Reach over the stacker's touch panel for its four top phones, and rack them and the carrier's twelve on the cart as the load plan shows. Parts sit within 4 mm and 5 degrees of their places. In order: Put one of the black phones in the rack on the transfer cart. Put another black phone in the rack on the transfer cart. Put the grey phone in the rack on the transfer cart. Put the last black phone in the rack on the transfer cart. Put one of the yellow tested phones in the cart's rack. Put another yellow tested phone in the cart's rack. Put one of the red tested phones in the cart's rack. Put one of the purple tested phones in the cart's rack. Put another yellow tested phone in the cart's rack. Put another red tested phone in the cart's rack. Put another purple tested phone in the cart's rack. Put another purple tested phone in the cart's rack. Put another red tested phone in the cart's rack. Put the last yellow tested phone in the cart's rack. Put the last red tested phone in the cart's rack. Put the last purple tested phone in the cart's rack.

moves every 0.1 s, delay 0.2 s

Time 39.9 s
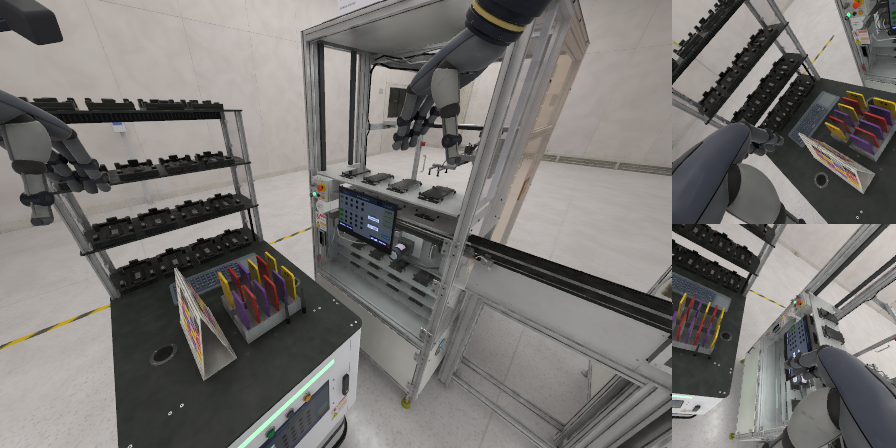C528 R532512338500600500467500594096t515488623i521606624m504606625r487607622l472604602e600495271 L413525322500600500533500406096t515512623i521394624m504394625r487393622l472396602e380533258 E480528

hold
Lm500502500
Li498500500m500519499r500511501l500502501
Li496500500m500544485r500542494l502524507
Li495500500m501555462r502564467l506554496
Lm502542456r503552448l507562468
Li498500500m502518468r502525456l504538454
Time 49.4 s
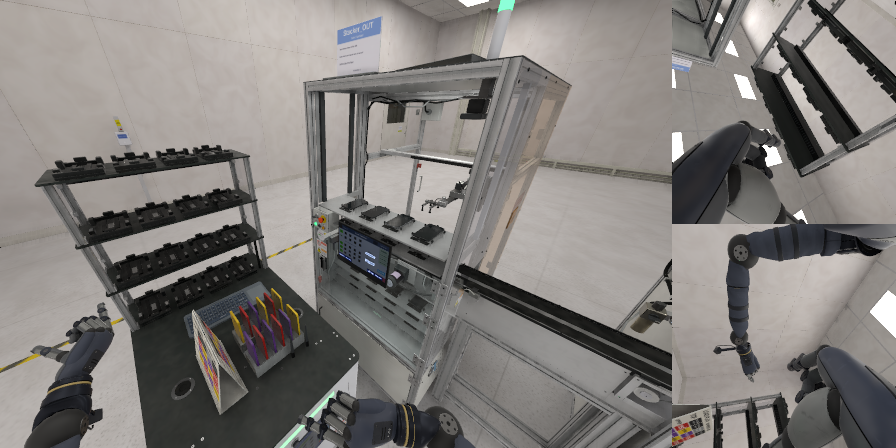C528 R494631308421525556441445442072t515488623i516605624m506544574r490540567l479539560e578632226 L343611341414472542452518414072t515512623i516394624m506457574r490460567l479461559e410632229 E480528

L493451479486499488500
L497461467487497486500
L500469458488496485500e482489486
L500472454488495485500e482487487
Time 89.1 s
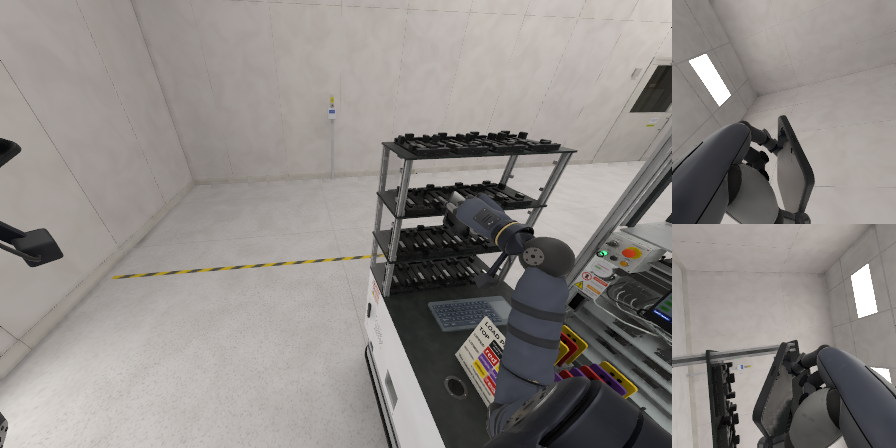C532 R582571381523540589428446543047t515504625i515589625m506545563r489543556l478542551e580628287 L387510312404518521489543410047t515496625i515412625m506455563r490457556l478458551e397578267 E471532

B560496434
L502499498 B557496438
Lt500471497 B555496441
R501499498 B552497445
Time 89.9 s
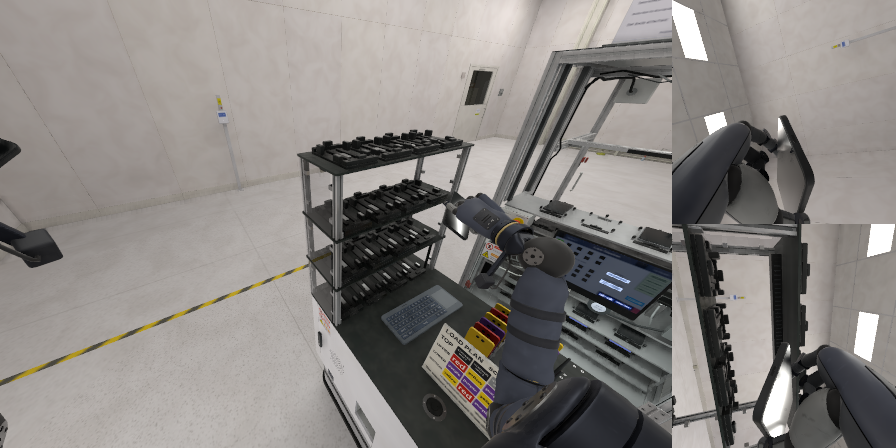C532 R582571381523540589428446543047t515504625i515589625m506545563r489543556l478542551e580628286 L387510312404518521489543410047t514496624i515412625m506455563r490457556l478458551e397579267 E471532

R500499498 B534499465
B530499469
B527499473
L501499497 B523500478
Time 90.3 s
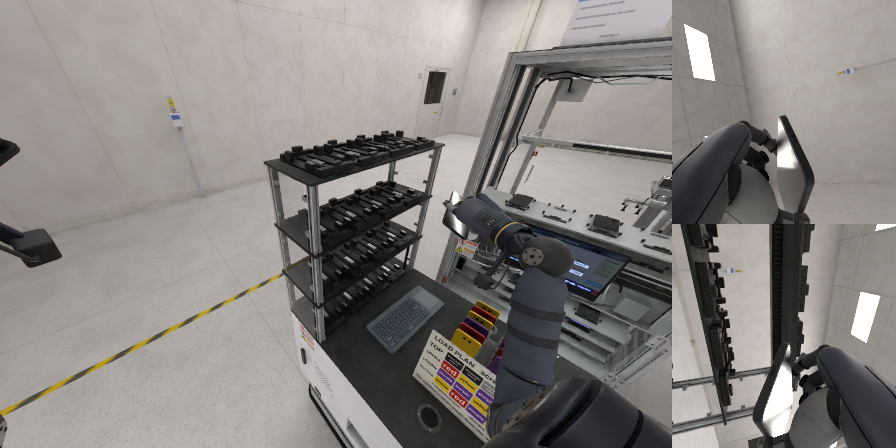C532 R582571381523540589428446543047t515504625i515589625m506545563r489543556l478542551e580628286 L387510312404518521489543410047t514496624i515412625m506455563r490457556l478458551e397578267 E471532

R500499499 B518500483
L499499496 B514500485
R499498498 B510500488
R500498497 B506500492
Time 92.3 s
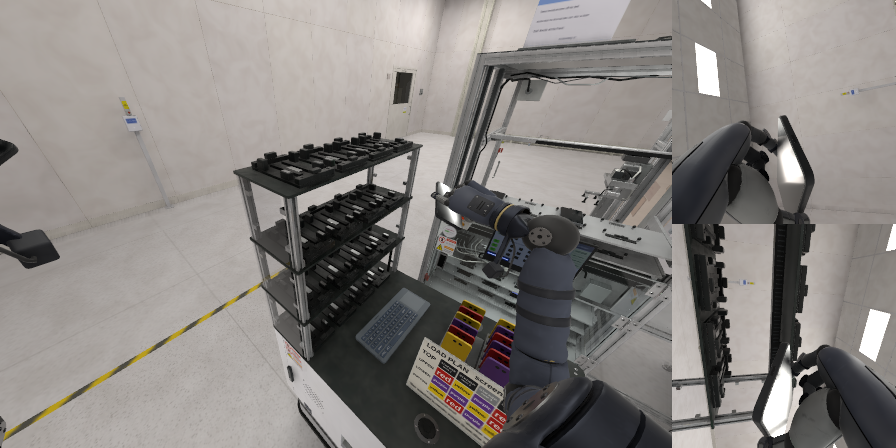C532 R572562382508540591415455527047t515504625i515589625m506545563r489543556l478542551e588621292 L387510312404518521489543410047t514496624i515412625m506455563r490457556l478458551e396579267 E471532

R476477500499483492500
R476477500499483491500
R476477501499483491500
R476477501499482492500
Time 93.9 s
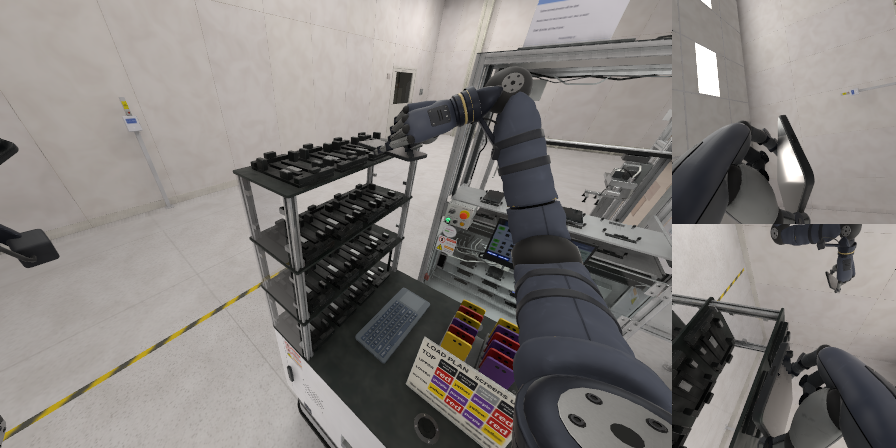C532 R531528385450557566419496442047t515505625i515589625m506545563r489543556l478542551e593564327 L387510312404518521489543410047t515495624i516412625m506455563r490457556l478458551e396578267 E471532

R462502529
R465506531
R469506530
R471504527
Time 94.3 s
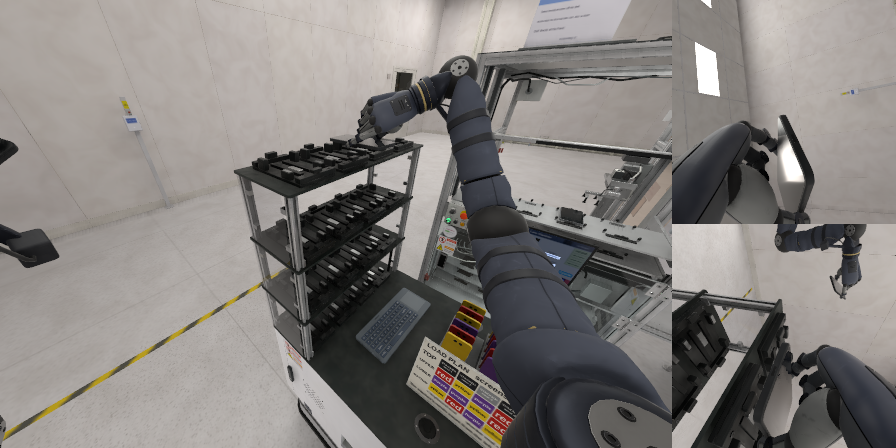C531 R514527396447560560425500434047t515505625i515589625m506545563r489543556l478542551e574555338 L387510312404518521489543410047t515495624i516411625m506455563r490457556l478458551e397578267 E471532

R474501524
R477500521
R486499513
R495499504
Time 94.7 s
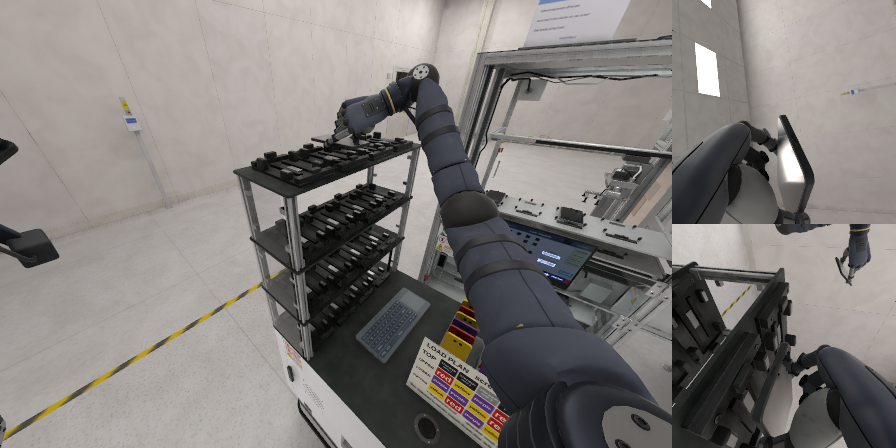C532 R502529408447560560425500434047t515505625i515589625m506545563r489543556l478542551e561550340 L387510312404518521489543410047t515495624i516411625m506455563r490457556l478458551e396578267 E471532

hold
hold
hold
hold
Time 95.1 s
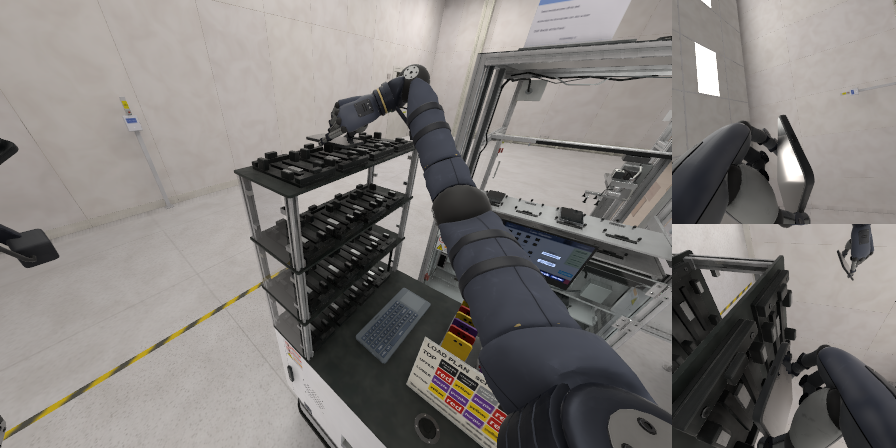C531 R499529410447559561424500434047t515505625i515589625m506545563r489543556l478542551e557547341 L387510312404518521489543410047t515495624i516411625m506455563r490457556l478458551e397578267 E471532

R494508505499500499500
R489516509
R490515508499500499500
R494510505
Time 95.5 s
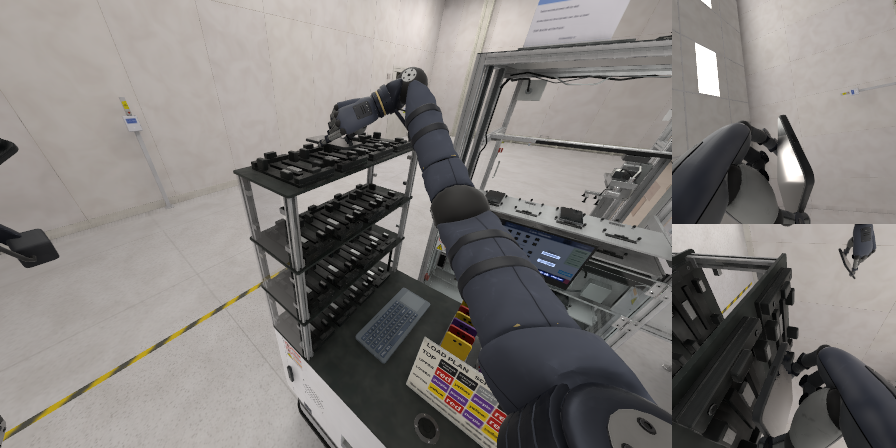C531 R498532412448560560424500435047t515504625i515589625m506545563r489543556l478542551e556547341 L387510312404518521489543410047t515495624i516411625m506455563r490457556l478458551e396578267 E471532

R498508502
R500509499
R501509498
R501507499
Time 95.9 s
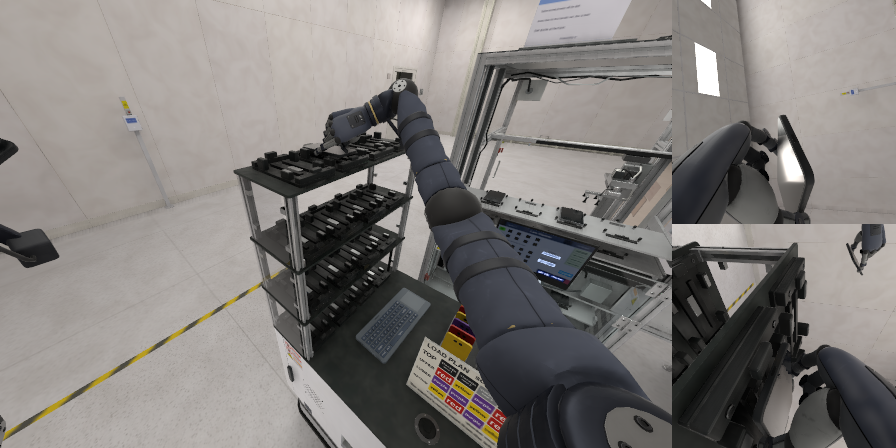C532 R496537414448561560424500435047t515505625i515589625m506545563r489543556l478542551e554548341 L387510312404518521489543410047t515495624i516411625m506455563r490457556l478458551e397578267 E471532

hold
R500500499
hold
hold
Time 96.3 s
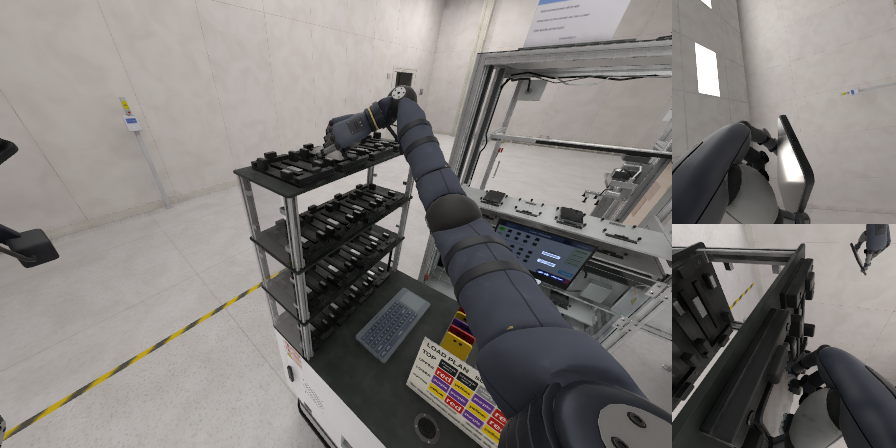C532 R496539414448561560424500435047t515505625i515589625m506545563r489543556l478542551e555551341 L387510312404518521489543410047t515495624i516411625m506455563r490457556l478458551e396578267 E471532

Rt500520499i501480499
Rt500507500i500493500
Rt500499500i500501500
Rt500498500i500502500
Rt500497500i500503500
Rt500496500i500504500
R500500500t500488499i500512499m500499505r500500503l501498503
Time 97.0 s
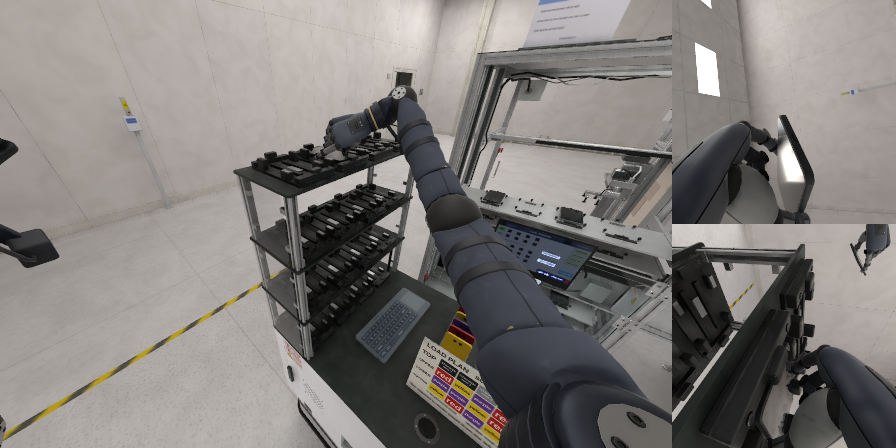C532 R496539414448561560424500435051t515502624i515591625m506545563r489543556l478542551e555552342 L387510312404518521489543410047t515495624i516411625m506455563r490457556l478458551e396578267 E471532

Rt500487498i500513498m500498507r500499504l500499503
Rt500491499m500498508r500498507l501498505
Rt500496499i500503499m500500506r500499504l500499503
Rt500498500m500501504r500501504l500500502
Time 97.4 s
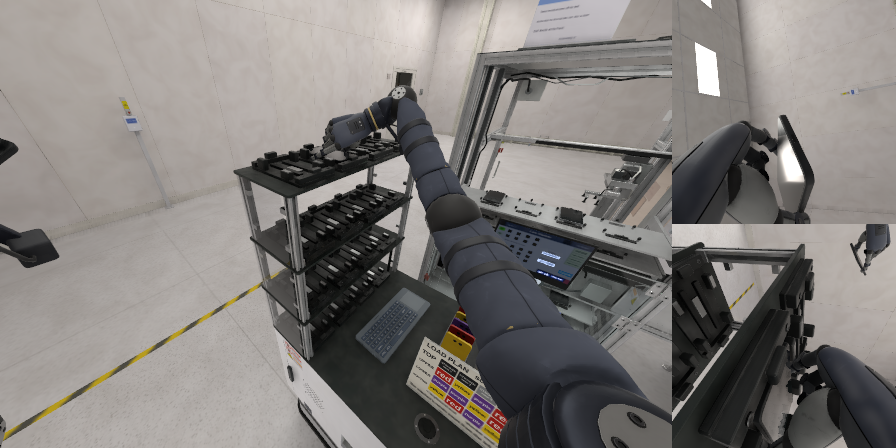C531 R496539414448561560424500435068t515490623i515604624m506543569r490542559l478541554e555551342 L387510312404518521489543410047t515495624i516411625m506455563r490457556l478458551e396578267 E471532

Rr500500502l500500502
Rt501500500r500500502
Rm500500501
Rr500500501l501500502
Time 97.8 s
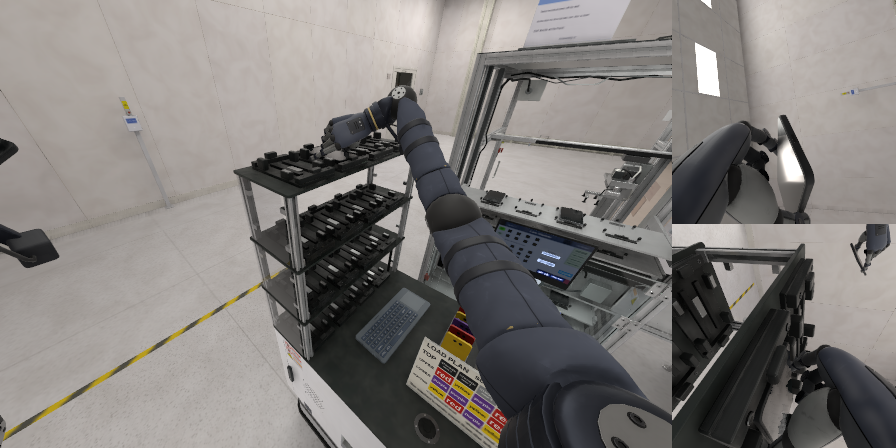C531 R496539414448561560424500435072t514488623i515605623m506544573r490541564l478540557e555551342 L387510312404518521489543410047t515495624i516411625m506455563r490457556l478458551e396578267 E471532

Rr500499501
hold
Rr500499501l500499501
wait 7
Rt501500499
hold
hold
Rt500500501
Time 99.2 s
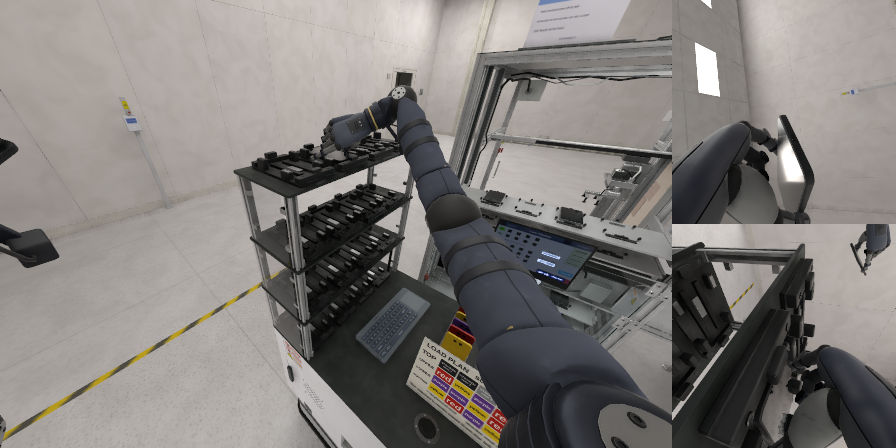C531 R496539414448561560424500435071t516488623i515605623m506543574r490540566l478539560e555551342 L387510312404518521489543410047t515495624i516411625m506455563r490457556l478458551e396578267 E471532

Rt499500501
Rt500500501
hold
hold
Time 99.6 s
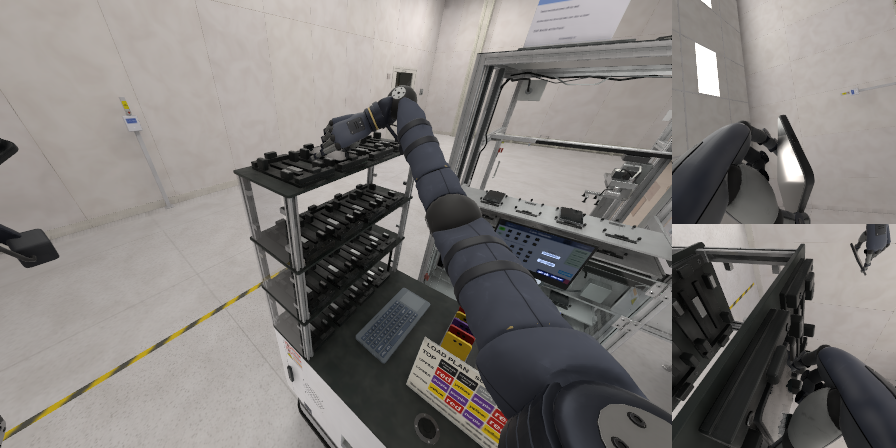C531 R496539414448561560424500435072t515487623i515605623m506543574r490540566l478539560e555551342 L387510312404518521489543410047t515495624i516411625m506455563r490457556l478458551e396578267 E471532

hold
hold
hold
Rt501501500
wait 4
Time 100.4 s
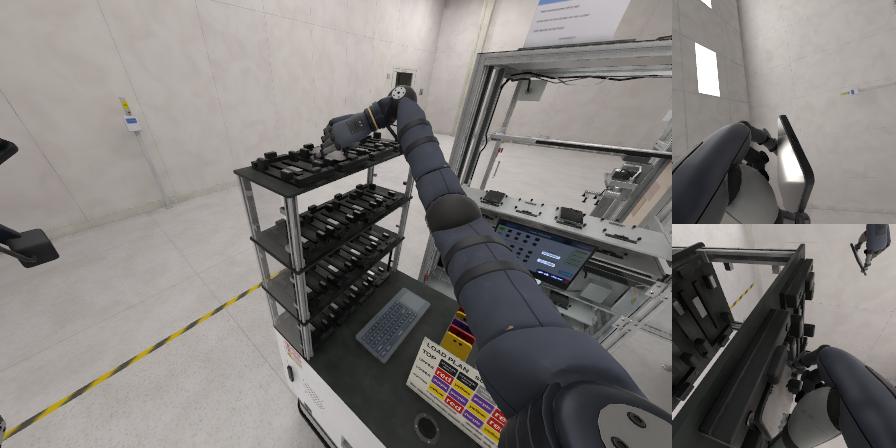C531 R496539414448561560424500435072t515487623i515605623m506543574r490540566l478539560e555551342 L387510312404518521489543410047t515495624i516411625m506455563r490457556l478458551e396578267 E471532

hold
hold
Rt502501500
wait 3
Rt501499500
Rt501497499
Rt501495498
Rt501497498
hold
hold
R501499499t500499500
hold
hold
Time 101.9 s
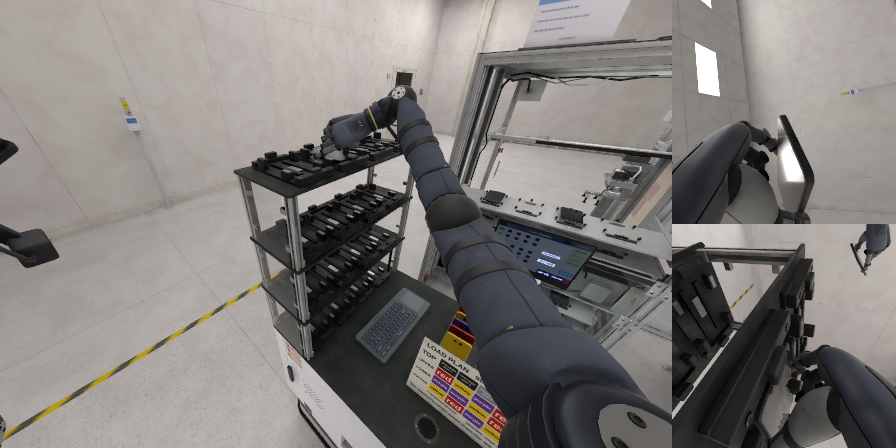C531 R496539414448561560424500435075t515484620i515605623m506543574r490540566l478539560e555551342 L387510312404518521489543410047t515495624i516411625m506455563r490457556l478458551e396578267 E471532

R502497499
R507487494
R515479487t501502501
R526482476t500504502e527505497
R536490467
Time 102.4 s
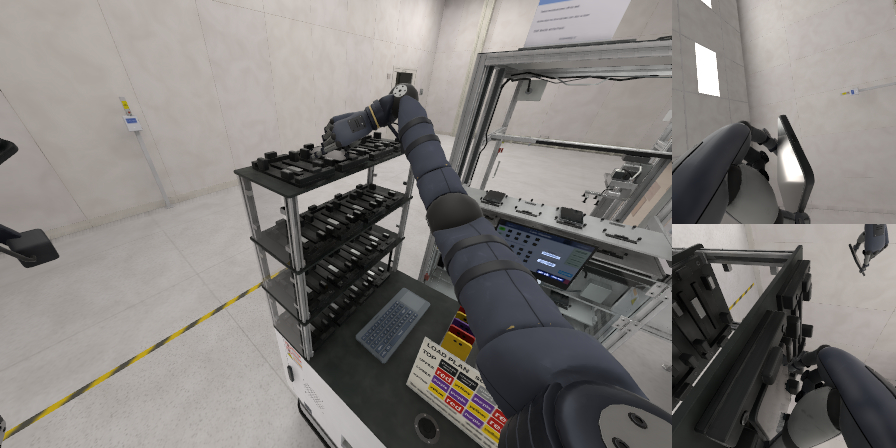C532 R497537413448561560424500435076t515483620i515605623m506543574r490540566l478539560e555550341 L387510312404518521489543410047t515495624i516411625m506455563r490457556l478458551e397578267 E471532

R541496461t500503502
R539500460499499501500
R528511459499499503500 Lt502472497i501526498
R514523458498499505500
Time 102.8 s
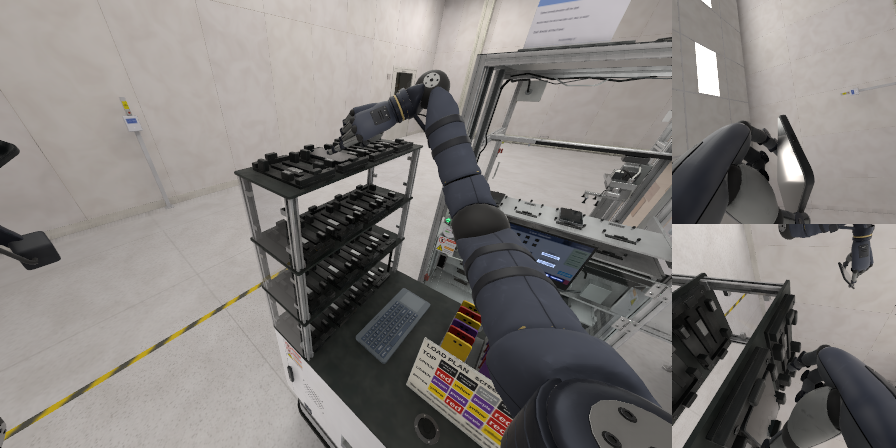C531 R510532400448560561424500435072t515487622i515605623m506543574r490540566l478539560e570557339 L387510312404518521489543410047t515495624i516411625m506455563r490457556l478458551e396579267 E471532

R499534460497498506500e539537476
R489539463497498507500
R485541465497498508500
R484542465497498508500
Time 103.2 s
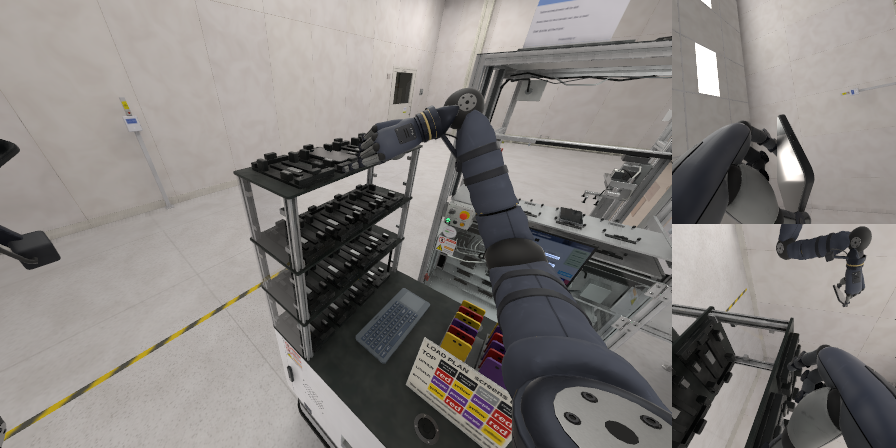C531 R517540383444558559425495434071t515488623i515605623m506543574r490540566l478539560e587571331 L386510312404518521489543410047t516495624i515411625m506455563r490457556l478458551e396579267 E471532

R485542466497498508500
R485542466497498507500
R485541465497498507500
R485541465498498508500
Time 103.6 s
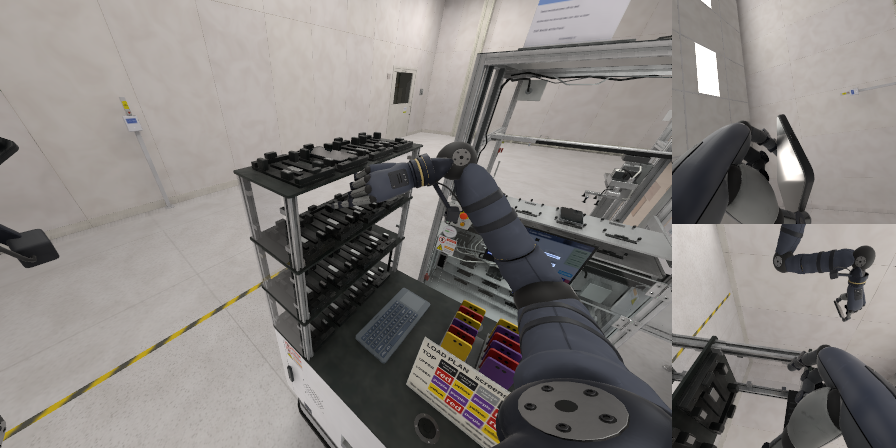C531 R510557368437553556427484433071t515488623i515605623m506543574r490540566l478539560e598585318 L387510312404518521489543410046t516495624i515411625m506455563r490457556l478458551e396578267 E471532

R485542466498498508500
R485542466497498507500
R485541466497498507500 Lt499472498
R485541466498499507500
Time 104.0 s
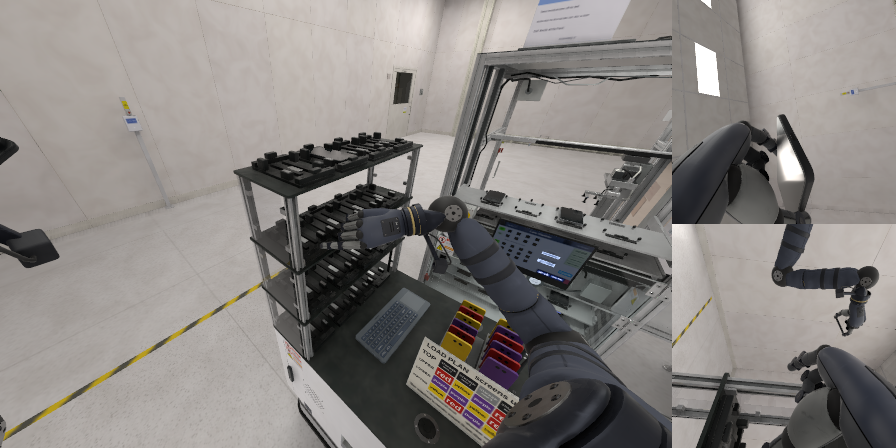C531 R503575353429548553432474432071t515488623i515605623m506543574r490540566l478539560e600602304 L387510312404518521489543410046t516495624i515411625m506455563r490457556l478458551e396578267 E471532

R485541466498499507500
R485541465497498507500
R485541466497498508500
R485541466498498508500
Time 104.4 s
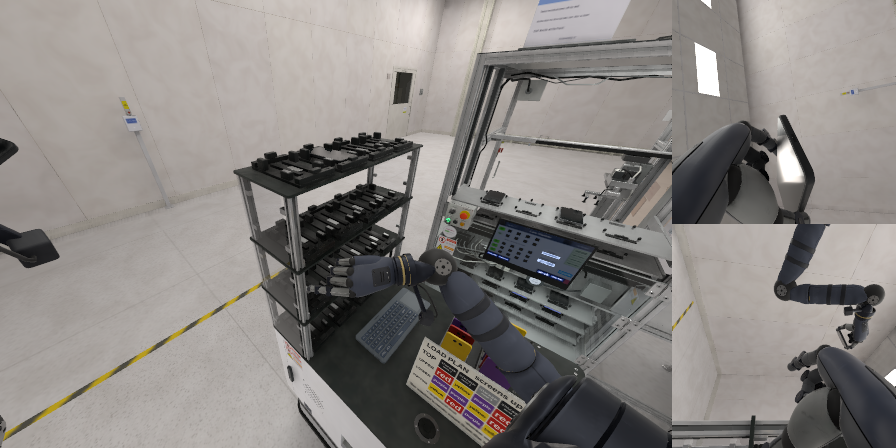C531 R497592339424541550436464432071t515488623i515605623m506543574r490540566l478539560e596618285 L387510312404518521489543410047t515495625i515411625m506455563r490457556l478458551e396578267 E471532

R485541466498499507500
R485541466497499507500
R485541466497498507500
R485540466498498507500
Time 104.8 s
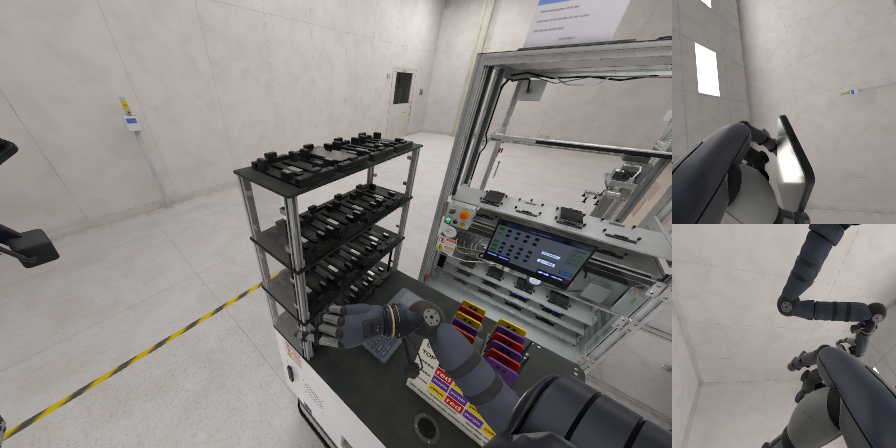C531 R490610324418534547442455432071t515488623i515605623m506543574r490540566l478539560e589628263 L387510312404518521489543410047t515495625i515411625m506455563r490457556l478458551e396578267 E471532

R487535471498498506500
R490528477498499504500
R494516487499499502500
hold
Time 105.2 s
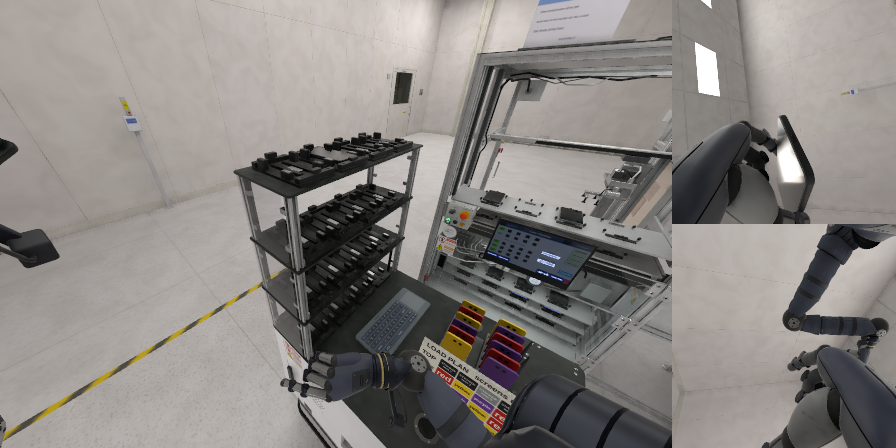C531 R483626310414526544449447433071t515488623i515605623m506543574r490540566l478539560e581630244 L387510312404518521489543410047t515495625i515411625m506455563r490457556l478458551e396578267 E471532

hold
hold
hold
hold
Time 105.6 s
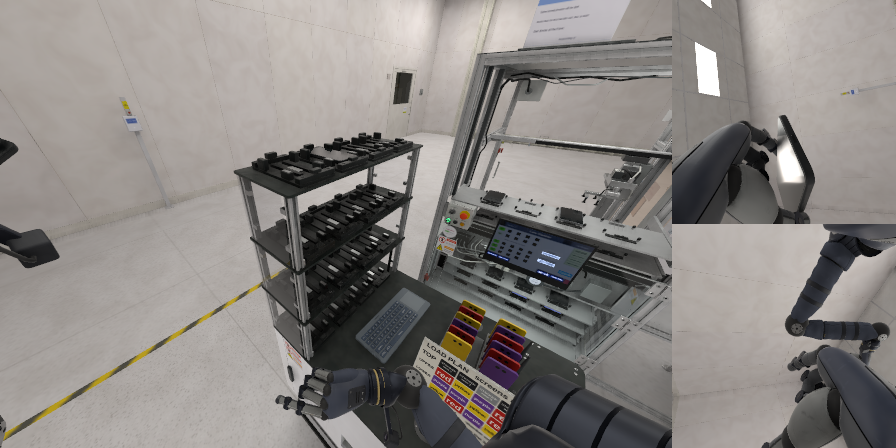C531 R482630307413525543450445433071t515488623i515605623m506543574r490540566l478539560e579630240 L387510312404518521489543410047t515495625i515411625m506455563r490457556l478458551e396579267 E471532

R501500500
hold
hold
hold
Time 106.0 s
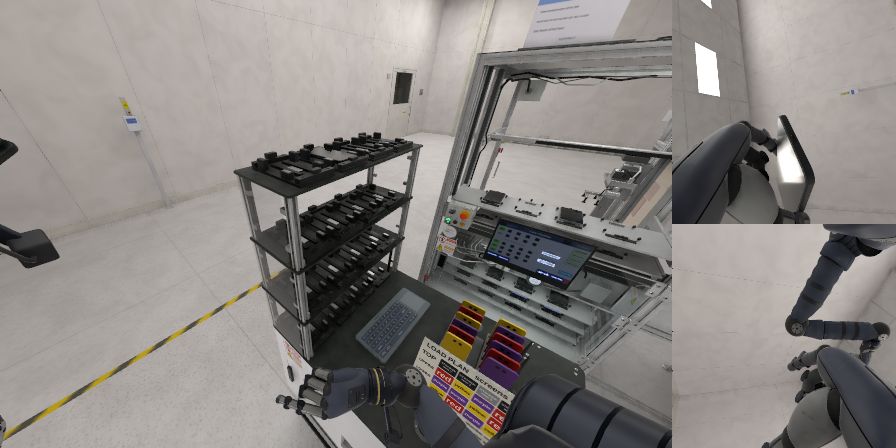C531 R482630307413525543450445433071t515488623i515605623m506543574r490540566l478539560e579630241 L387510312404518521489543410047t515495625i515411625m506455563r490457556l478458551e396579267 E471532

hold
R500500500
Re503499501
B500500498
B500500493
B500500486
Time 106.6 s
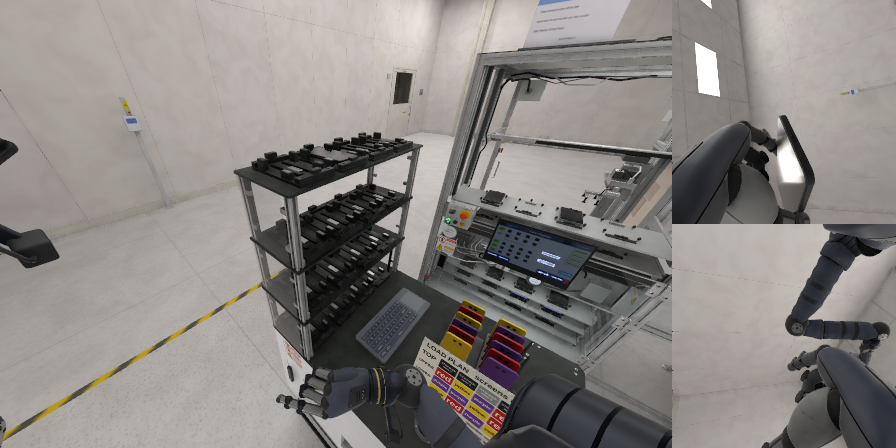C531 R482630307413525543450445433071t515488623i515605623m506543574r490540566l478539560e580630241 L387510312404518521489543410047t515495625i515411625m506455563r490457556l478458551e396579267 E471532

B501500480
B501500474
L501500501 B501500467
R501500500 L501500501 B501500461
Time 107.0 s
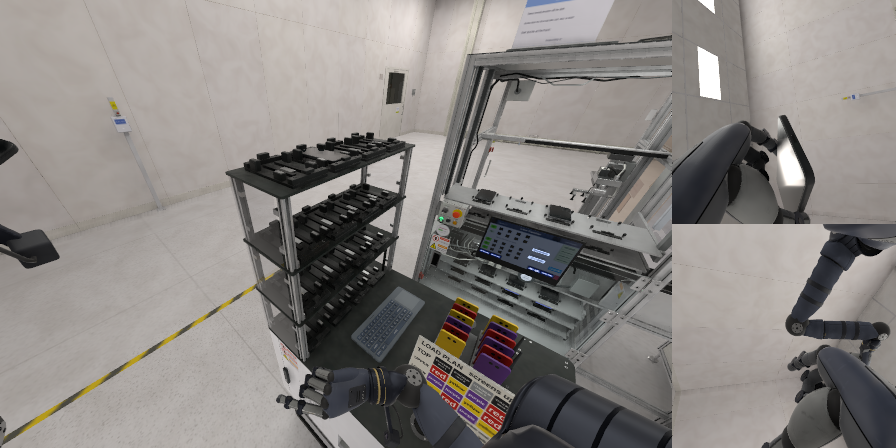C531 R482631307413525543450445433071t515488623i515605623m506543574r490540566l478539560e580630241 L387510312404518521489543410047t515495625i515411625m506455563r490457556l478458551e397579268 E471532

B501500456
L502499500 B501500451
B501500445
R501500500500501500500 B501500440
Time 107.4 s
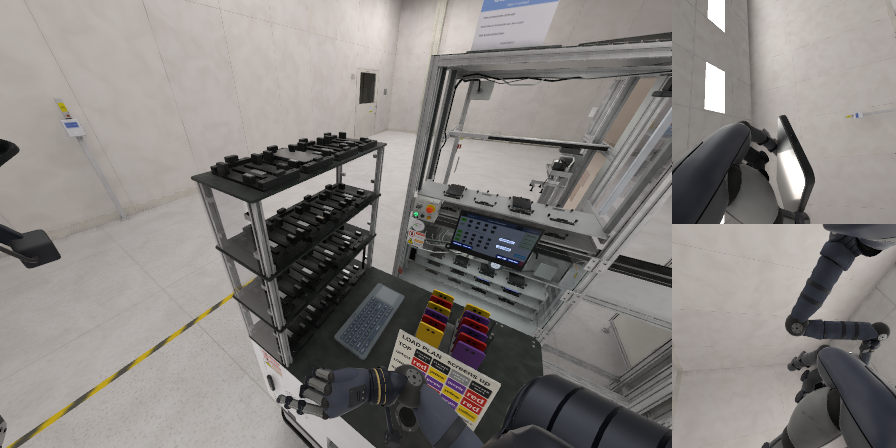C531 R482631307413525543450445433071t515488623i515605623m506543574r490540566l478539560e580630241 L387510312404518521489543410047t515495625i515411625m506455563r490457556l478458551e397579267 E471532

B502500436
L501499500 B502500432
B502500428
B502500424
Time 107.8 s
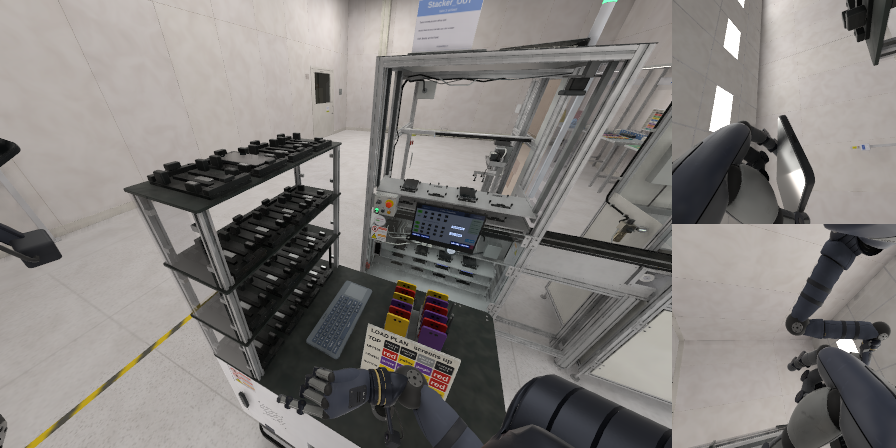C531 R482631307414526544450445433071t515488623i515605623m506543574r490540566l478539560e580630240 L387510312404518521489543410047t515495625i515411625m506455563r490457556l478458551e397579268 E471532

L502499500 B502500422
B502500419
B502500417
B502500415
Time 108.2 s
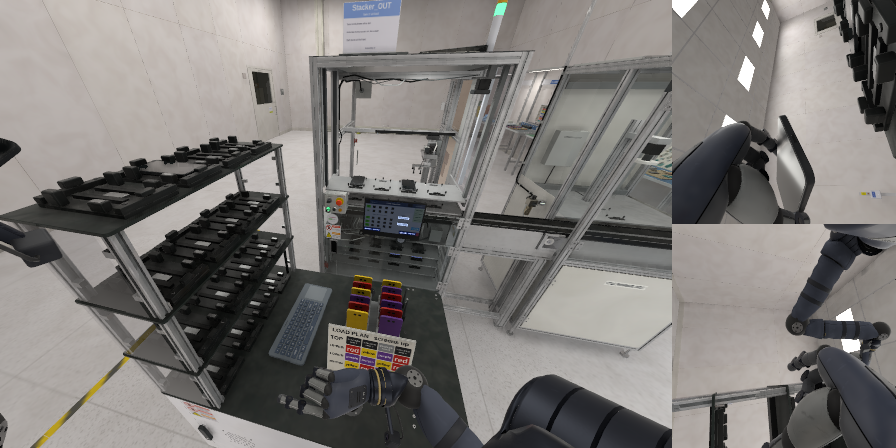C531 R482631307414526544450445433071t515488623i515605623m506543574r490540566l478539560e580630240 L387510312404518521489543410047t515495625i515411625m506455563r490457556l478458551e397578267 E471532

B502500414
B502500413
B502500413
B502500413
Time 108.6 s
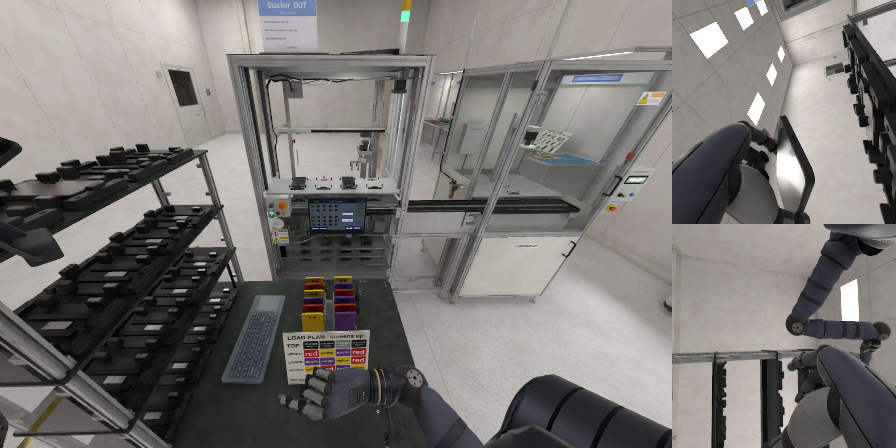C531 R482631307414525544450445433071t515488623i515605623m506543574r490540566l478539560e580630240 L387510312404518521489543410047t515495625i515411625m506455563r490457556l478458551e397578268 E471532

B502500414
B502500416
B502500418
B502500419
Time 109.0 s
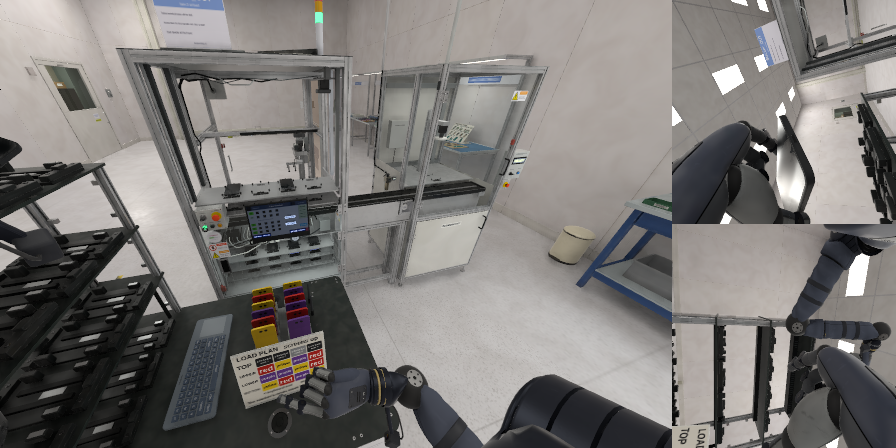C532 R482631307414525544450445433071t515488623i515605623m506543574r490540566l478539560e580630240 L387510312404518521489543410047t515495625i515411625m506455563r490457556l478458551e397578267 E471532

B502500422
B502500425
B502500429
B502500433
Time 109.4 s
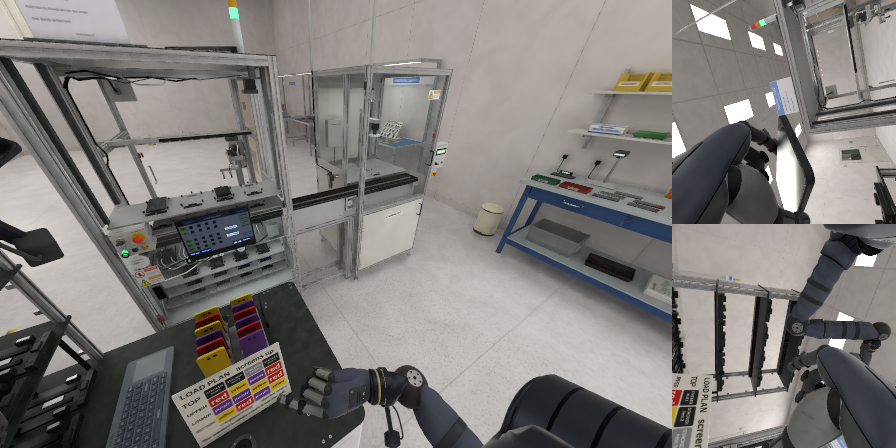C531 R482631307414525544450445433071t515488623i515605623m506543574r490540566l478539560e580630240 L387510312404518521489543410047t515495625i515411625m506455563r490457556l478458551e397578268 E471532

B502500438
B501500442
L499500498 B501500447
B501500453
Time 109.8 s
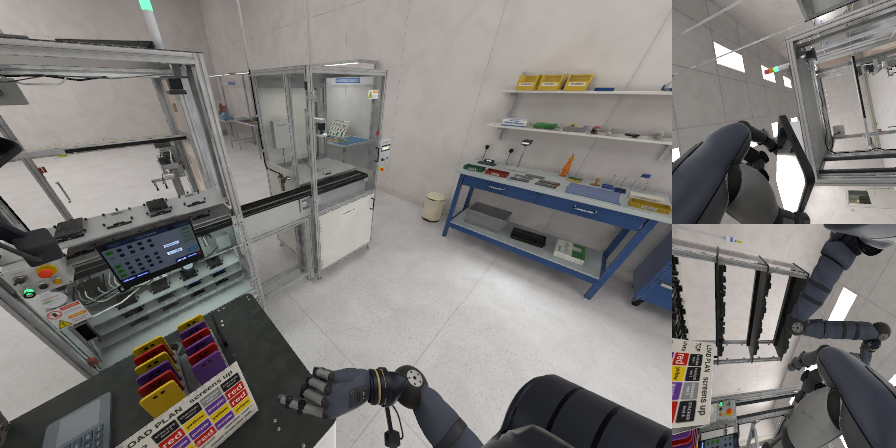C532 R482631307414525544450445433071t515488623i515605623m506543574r490540566l478539560e580630240 L387510312404518521489543410047t515495625i515411625m506455563r490457556l478458551e397578268 E471532

B501500459
B501500464
B501500470
Lt500473497i503527498 B501500476
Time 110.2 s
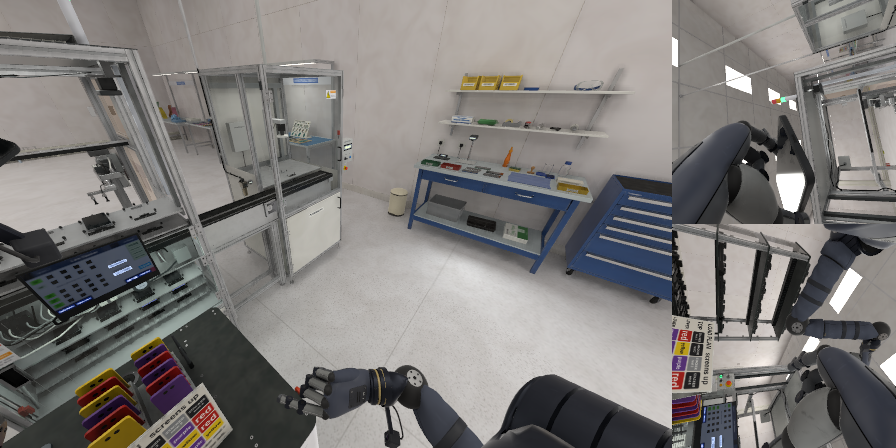C531 R482631307414525544450445433071t515488623i515605623m506543574r490540566l478539560e580630240 L387510312404518521489543410047t515495625i515411625m506455563r490457556l478458551e396579267 E471532

L500499499 B501500482
R499500499 L499499498 B500500489
B500500495
hold
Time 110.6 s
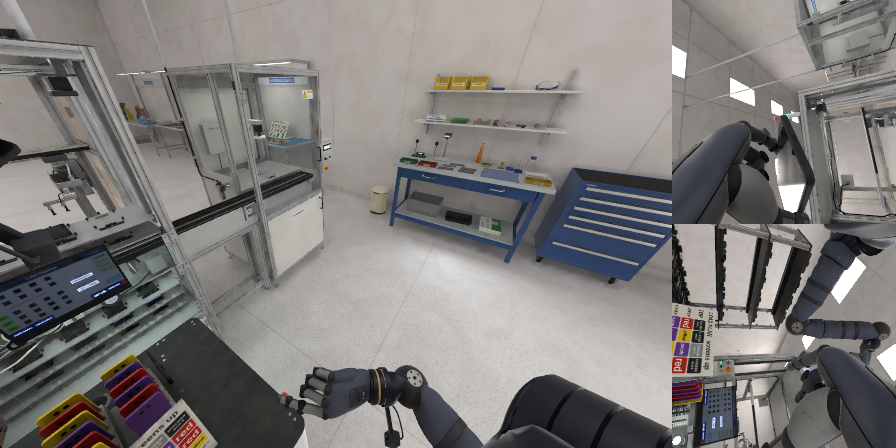C532 R482631307414525544450445433071t515488623i515605623m506543574r490540566l478539560e580630240 L387510312404518521489543410047t514495625i516411625m506455563r490457556l478458551e396579267 E471532

R500499500500499500500
hold
R500500500
Lt502472497
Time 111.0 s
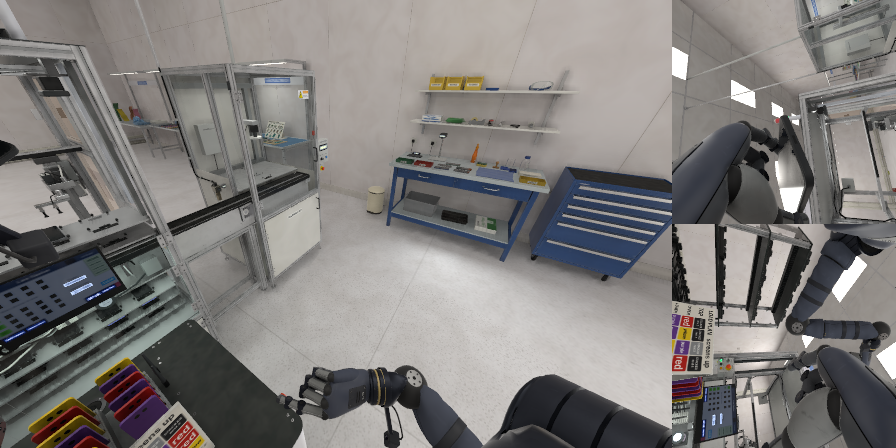C531 R482631307414525543450445433071t515488623i515605623m506543574r490540566l478539560e580630241 L386510312404518521489543410047t514495625i517411625m506455563r490457556l478458551e396579267 E471532

hold
hold
E501500
E514500
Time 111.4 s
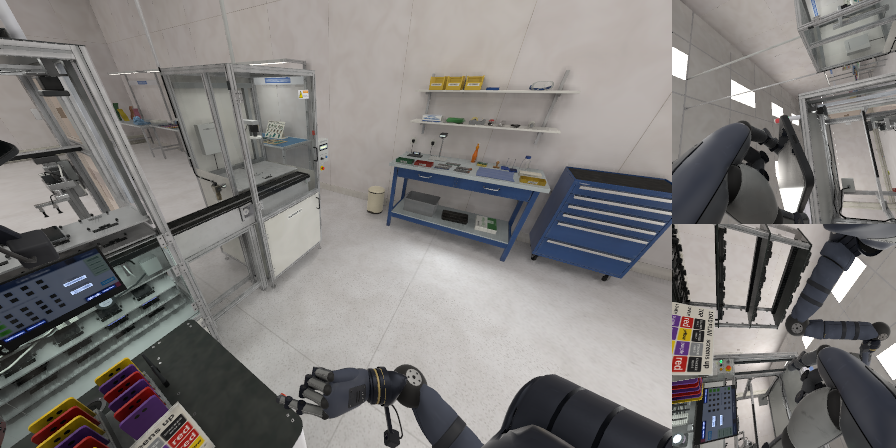C531 R482631307413525543450445433071t515488623i515605623m506543574r490540566l478539560e580630241 L386510312404518521489543410046t514495625i517411625m506455563r490457556l478458551e396579267 E471532

Lt503473497i500527497 E537501
E569502
E600504
E627505
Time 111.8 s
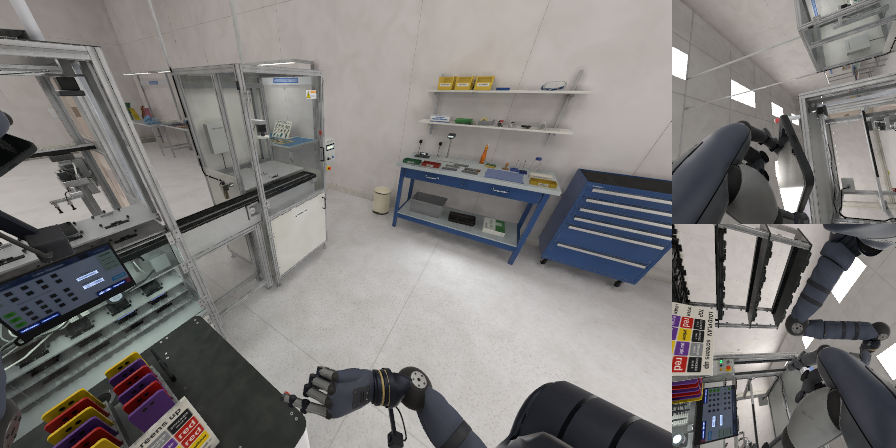C532 R486631308416525547447445435071t515488623i515605623m506543574r490540566l478539560e581630237 L391510318405518526484543411046t514495625i516411625m506455563r490457556l478458551e399579272 E474532

E646505
E658505
E660505
E653505
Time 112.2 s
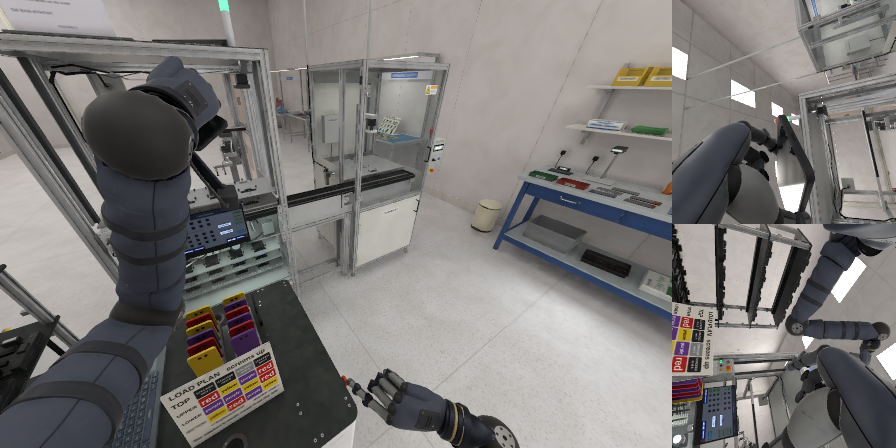C533 R525630305448525581423445468071t515488623i515605623m506543574r490540566l478539560e575630198 L445509358428518567444543429047t516495625i515411625m506455563r490457556l478458551e431578315 E502533

E637505
E614504
Lt499472497 E583503
E550502
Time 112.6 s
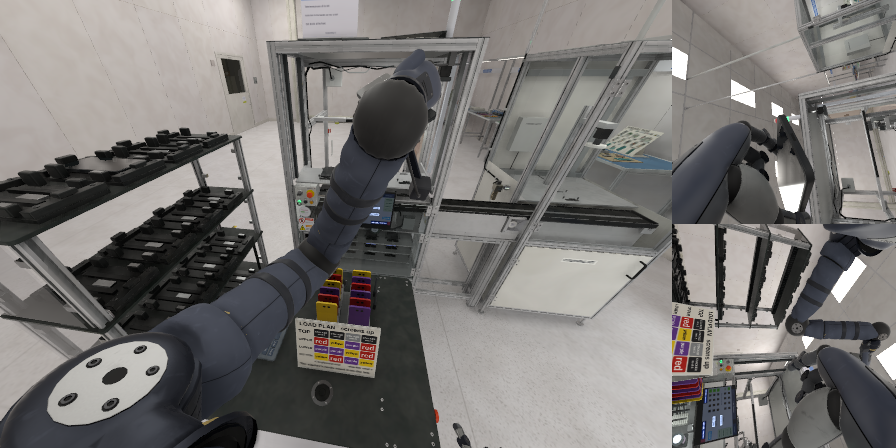C534 R566630274509525596419445522071t515488623i515605623m506543574r490540566l478539560e540629158 L536509364485518597412543478047t516495625i515411625m506455563r490457556l478458551e498578339 E540534

hold
hold
hold
hold
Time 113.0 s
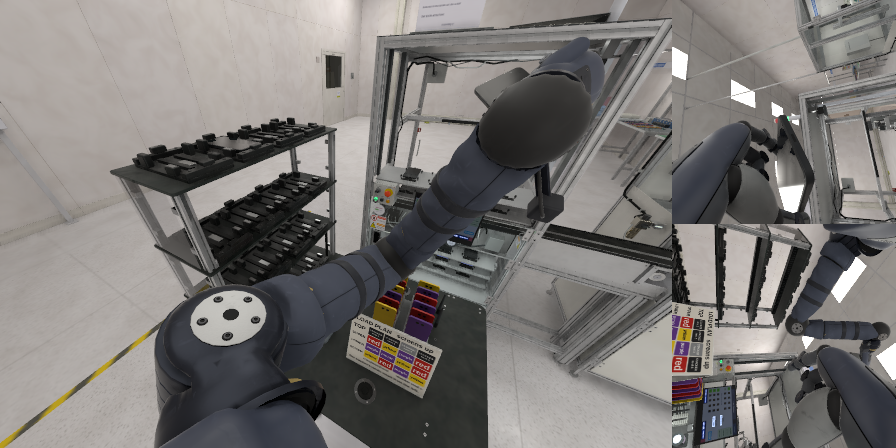C534 R576629253536525590429445544071t515488623i515605623m506543574r490540566l478539560e518629150 L573509348513518598410543504047t515495624i515411625m506455563r490457556l478458551e530578335 E557534

hold
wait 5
L491501512498496501500
L482503526495492501500
L475504537493490502500
